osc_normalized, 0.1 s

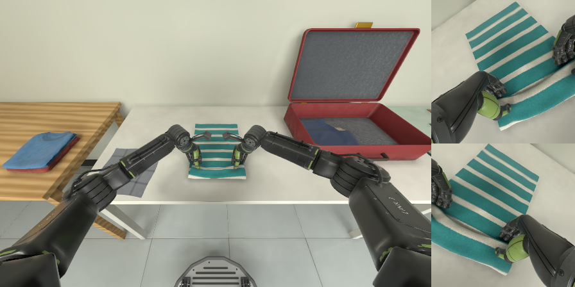R 539 -91 32, -35 20 -92, 94 0 -35, 25, tips 15 27 125, 21 67 126, 4 66 125, -13 67 121, -28 69 109. L 538 81 34, -35 -19 -92, -93 1 36, 25, tips 15 -27 124, 21 -67 125, 4 -67 125, -13 -68 122, -28 -70 109. Base. Head 0 46. Camera 105 0 625, 69 0 -72, 0 -100 0

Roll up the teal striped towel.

[0.009, 0.000, 0.008, 0.000, -0.065, 0.000, 0.37, 0.000, 0.000, 0.000, 0.000, 0.000, 0.000, 0.000, 0.000, 0.000, 0.000, 0.000, 0.000, 0.000, 0.000, 0.000, 0.011, -0.001, 0.002, 0.007, -0.054, -0.005, 0.35, 0.000, 0.000, 0.000, 0.000, 0.000, 0.000, 0.000, 0.000, 0.000, 0.000, 0.000, 0.000, 0.000, 0.000, 0.000, 0.000, 0.000, 0.000, 0.000, 0.000]
